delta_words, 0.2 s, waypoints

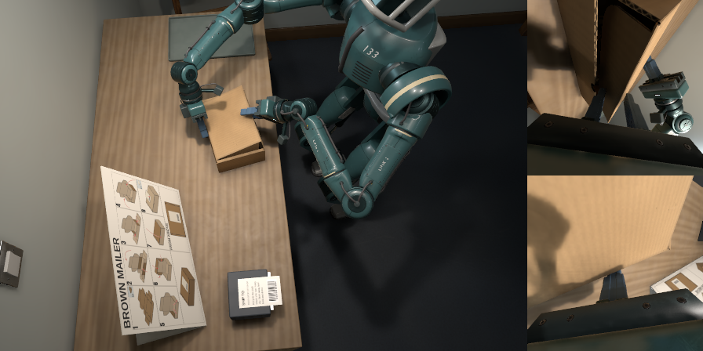R -195 1164 674, 19 86 -47, 31 -51 -80, 0. L -50 1117 717, -77 57 30, -63 -75 -19, 34. Base. Camera 2083, 0 91 41, 100 0 0

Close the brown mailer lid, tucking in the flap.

R right 0 open 2 L right 2 down 1 away 1 tipaway 1 tipright 2 open 32 B500500500
